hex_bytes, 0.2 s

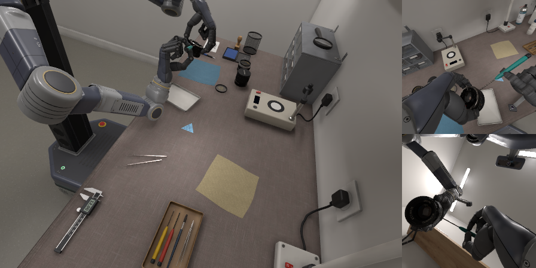R 24 330 637, 84 -48 25, -55 -73 41, 0, tips 18 35 107, 19 54 109, 7 45 64, -10 43 57, -22 42 52. L 38 376 735, -33 91 -27, -92 -25 30, 55, tips 15 -13 124, 24 -83 125, 6 -84 125, -10 -43 55, -22 -42 51. Camera 596, 12 75 65, 99 -16 0

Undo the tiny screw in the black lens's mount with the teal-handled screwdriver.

7E77FC8018947EE819FFF800800800800800800800800800800800800800800800800800800800800800962800800800800800800800800800800800800800800800
